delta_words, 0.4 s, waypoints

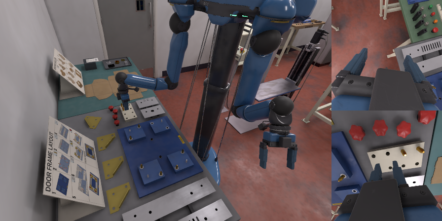R -254 771 949, 0 100 -1, -41 1 91, 30. L 437 573 378, -1 81 -59, -100 0 1, 94. Base. Camera 861, 2 64 77, 100 -3 0

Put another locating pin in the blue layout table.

R left 31 down 7 away 42 tipaway 1 L right 0 tipaway 0 B501500500
